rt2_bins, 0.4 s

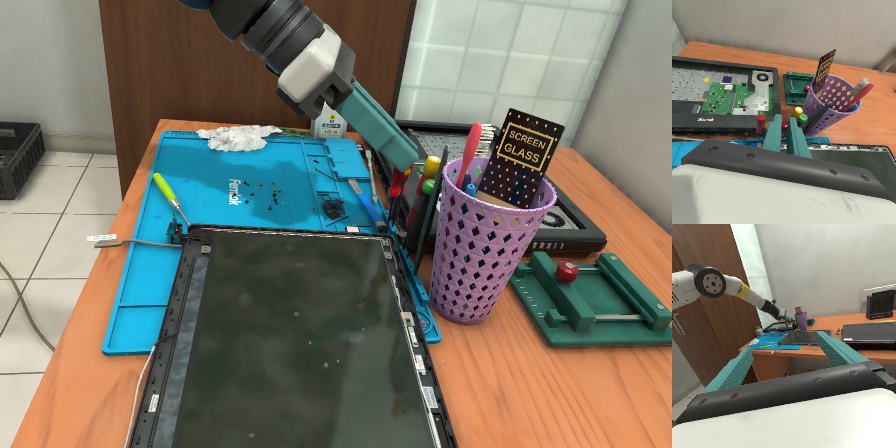R 562 -24 256, 30 95 -7, 95 -30 1, 110. L 805 687 122, 65 44 -62, 56 -83 1, 11. Camera 1041 243 343, -48 69 -54, 77 62 12

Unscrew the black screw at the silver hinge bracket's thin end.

0 128 128 128 128 128 128 0 128 128 128 129 128 57 255
